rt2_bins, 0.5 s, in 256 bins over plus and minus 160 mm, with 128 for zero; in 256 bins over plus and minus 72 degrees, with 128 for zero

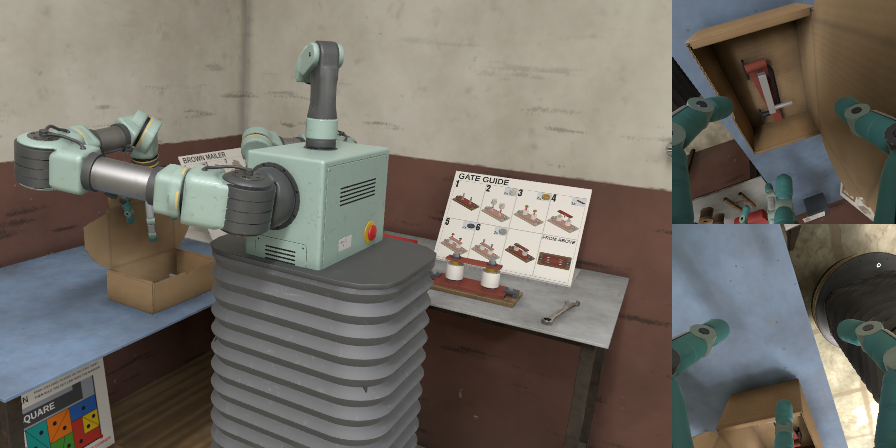R 372 -257 130, 1 -3 -100, -66 75 -3, 104, tips 0 -60 147, 51 30 147, -52 30 147. L 462 29 193, 16 -27 -95, 95 29 8, 99, tips 0 57 147, 50 -28 146, -50 -29 146. Base. Camera -613 1065 590, 47 -85 -25, -87 -50 6

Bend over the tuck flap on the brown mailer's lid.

0 149 189 116 126 128 157 76 128 131 128 130 129 128 127 128 128 146 160 167 103 129 150 75 128 129 128 128 128 128 128 128 128 128 128 128
